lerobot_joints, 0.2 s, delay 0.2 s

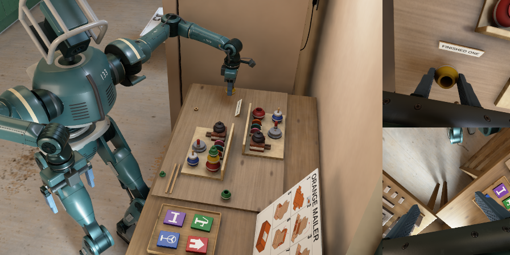R joints -21 135 29 112 -51 76 -143, 392 -278 261, 0 0 -100, 0 100 0, 110. L joints 83 108 -89 99 -88 84 21, 265 596 96, 0 -1 -100, 50 -87 0, 44. Torso joints 350. Base. Camera 1112 -556 1088, -52 55 -65, 74 68 -2
{"right_j1.pos": -21.2, "right_j2.pos": 134.6, "right_j3.pos": 29.2, "right_j4.pos": 112.1, "right_j5.pos": -51.0, "right_j6.pos": 76.2, "right_j7.pos": -143.0, "right_grip.pos": 100, "left_j1.pos": 82.7, "left_j2.pos": 107.9, "left_j3.pos": -88.9, "left_j4.pos": 98.9, "left_j5.pos": -88.4, "left_j6.pos": 84.2, "left_j7.pos": 20.7, "left_grip.pos": 40, "t1.pos": 350.5, "forward.pos": 0.0, "left.pos": 0.0, "turn_left.pos": 0.0}

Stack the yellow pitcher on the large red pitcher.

{"right_j1.pos": -21.2, "right_j2.pos": 134.6, "right_j3.pos": 29.1, "right_j4.pos": 112.1, "right_j5.pos": -51.1, "right_j6.pos": 76.1, "right_j7.pos": -143.0, "right_grip.pos": 100, "left_j1.pos": 82.3, "left_j2.pos": 89.3, "left_j3.pos": -83.4, "left_j4.pos": 83.1, "left_j5.pos": -89.9, "left_j6.pos": 88.8, "left_j7.pos": 23.5, "left_grip.pos": 35, "t1.pos": 350.8, "forward.pos": 0.0, "left.pos": 0.0, "turn_left.pos": 0.0}
